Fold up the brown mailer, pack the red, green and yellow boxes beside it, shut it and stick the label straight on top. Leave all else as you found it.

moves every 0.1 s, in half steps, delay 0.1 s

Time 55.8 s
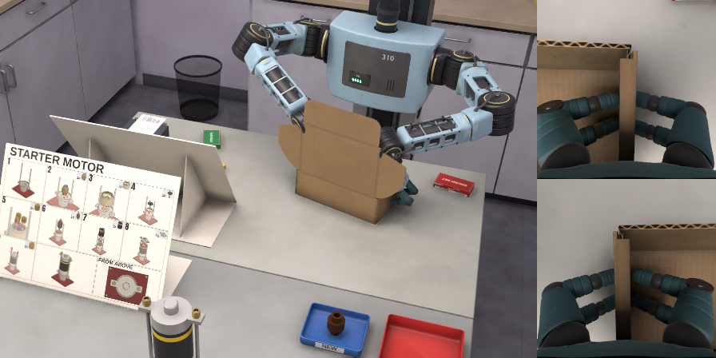C534 R542779668519593531584500446012t519486609i519514609m481514609r481486609e495705713 L591780636523594526585494447007t519509606i519486605m481485606r481509602e649719648

Lt500499500
hold
L500522507505502492500
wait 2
R500494500502500501500t500494499i500506500m500506500r500494500 L498502506508502498500t500507500i500494501m500494500r500506501
R500484500501500503500t500490499i500509500m500509500r500490500 L496484507509502504500t500512501i500491503m500489503r500513504
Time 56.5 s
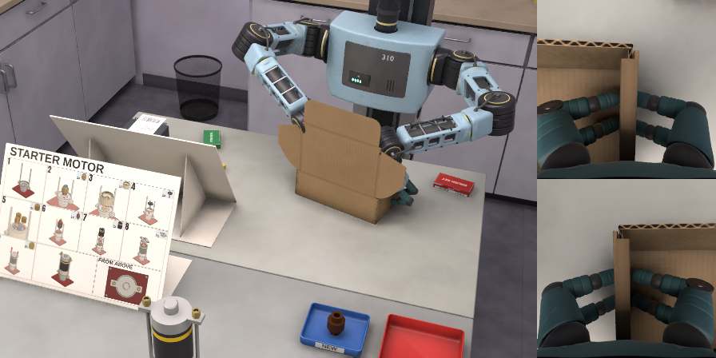C534 R542779668519593531584500446013t519486609i519514609m481514609r481486609e495705713 L591780636523594525585493448008t519509606i519486605m481485606r481510603e649719648

R500484500t500490499m500508500r500490500 L496480507509502504500t500515502i500492504m500489504r500513506
R499486502t500495501r500495500 L498482506506502502500t500509502i500496503m500495503r500508505
Rt500499501 Lt500503501m500500501r500504503
Rt500501501 Lt500500501
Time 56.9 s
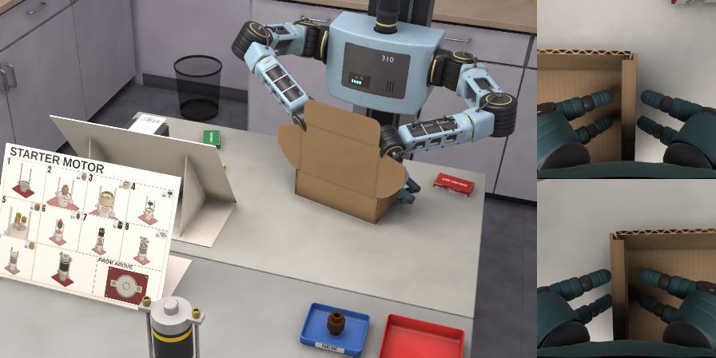C534 R542777667518593531584501446031t519476609i519523609m481523609r481477609e495703714 L590777637521593529585498447030t519523609i519478608m481476609r481522608e650718648

hold
L499500502m500501500
L499500502
hold
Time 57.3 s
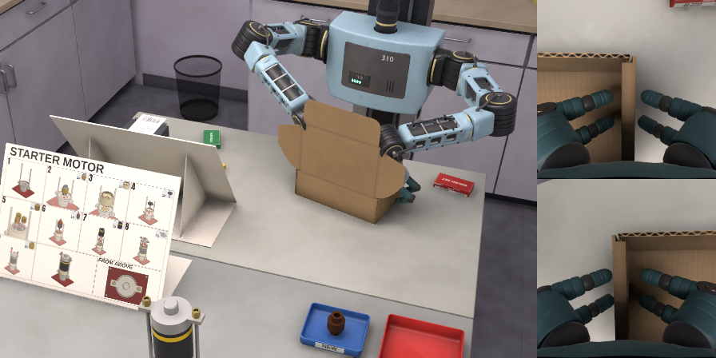C534 R542777667518593531584501446030t519477609i519523609m481523609r481477609e495703714 L590777637521593529584498447029t519523609i519478608m481477609r481522609e650718648

R501478503494500506500t500494504i500505504m500506504r500495504 L499476502493500503500t500506504i500494504m500494504r500506504
R499436502484500514500 L500436500482500510500
R497398505473496516500i500505503m500505503 L504400500474504519500e543454511
R497378512464488515500 L509380504472512525500e557444518
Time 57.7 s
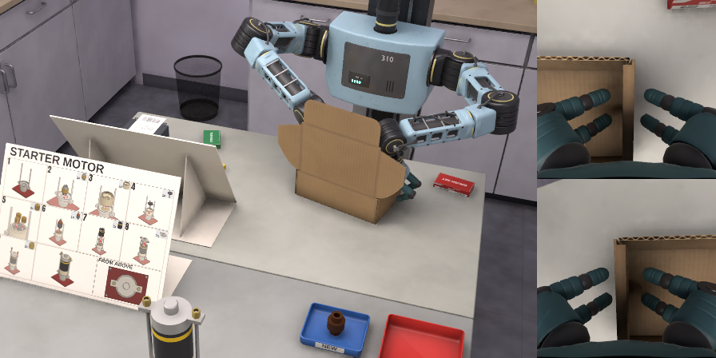C534 R542770667514596525584502446040t519472613i519527613m481528612r481473613e495698716 L590770636517596523584497446040t519528613i519473612m481472612r481527612e653715649

R495382518465478511500 L517384506477522528500
R492400523468468506500 L523398505483532527500
R484420525473460504500 L530420498488540523500
R473438528477456502500 L535436487490544520500
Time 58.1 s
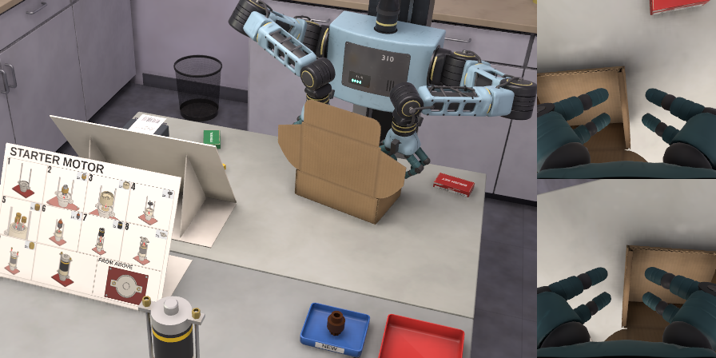C534 R541755669507599510590498456041t519471613i519528613m481528613r481472613e492689724 L592755637506599511578502437041t519529613i519472612m481471613r481528612e661709651

R460452529483452501500 L540452475492548516500
R447464528486452500500 L545464463494548513500
R433474526490450501500 L547474452496550509500
R426480524491450499500 L550480444497550508500
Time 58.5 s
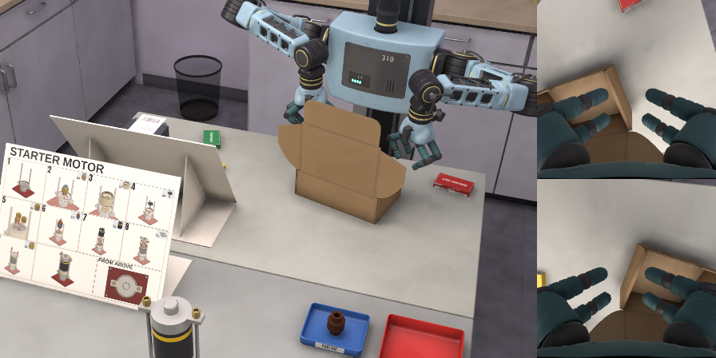C534 R535747673506600501598494481041t519471613i519529613m481528613r481472613e486687733 L599747632499600506559505419041t519529613i519472612m481471613r481528612e669709654

R423484524493450500500 L551482442496550507500
R423486524493450500500 L552484441495550508500
R422486526493450500500 L554484442495550508500
R423484524490450501500 L554484442496550507500e513502506
